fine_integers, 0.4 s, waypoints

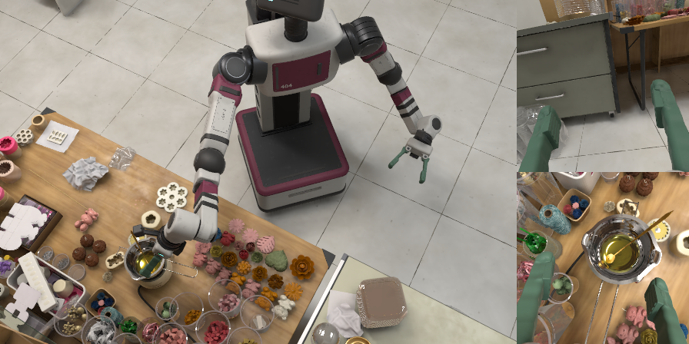R 529 -547 706, -6 -53 -85, -83 49 -25, 100. L 372 307 460, 71 -70 -7, -70 -71 9, 100. Camera 1061 -321 2018, -47 8 -88, 26 97 -5
52862,-54663,70636,12851,-24390,6552,10000,37176,30715,45995,18368,-6610,16509,10000

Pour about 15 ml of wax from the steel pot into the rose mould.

52860,-54518,70108,13126,-24744,6217,6000,37127,30693,45928,18366,-6605,16512,10000
